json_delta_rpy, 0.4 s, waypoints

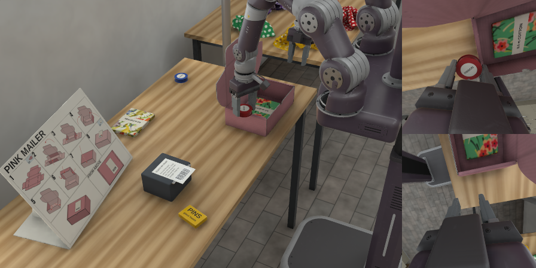R 341 -256 147, 1 26 -97, 100 -4 0, 45. L 404 90 117, 1 1 -100, -46 -89 -2, 56. Base. Camera -195 1378 1076, 42 -68 -60, -87 -49 -5

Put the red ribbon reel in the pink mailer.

{"right": {"position": {"x": -0.3, "y": -0.2, "z": 0.1}}, "left": {"position": {"x": -12.1, "y": -143.7, "z": -1.0}, "rotation": {"roll": -0.4, "pitch": 0.1, "yaw": 18.8}, "grip": 0.58}, "base": {"forward": 0.0, "left": 0.1, "turn_left": 0.0}}
